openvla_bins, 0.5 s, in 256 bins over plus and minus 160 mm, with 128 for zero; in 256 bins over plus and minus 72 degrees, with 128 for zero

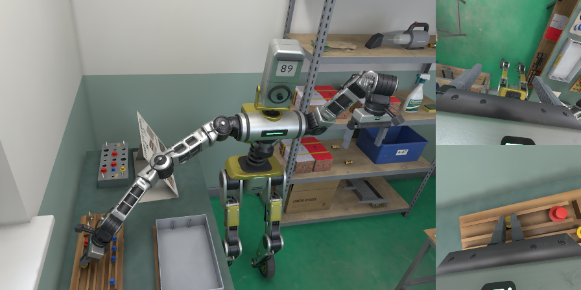R -499 431 1216, -60 72 34, -21 -56 80, 12. L 478 -6 1083, -7 83 56, -97 6 -21, 110. Base. Camera 1109, 7 -83 -56

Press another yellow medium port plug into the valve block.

127 80 134 127 140 134 0 128 128 128 128 128 128 255 128 128 128
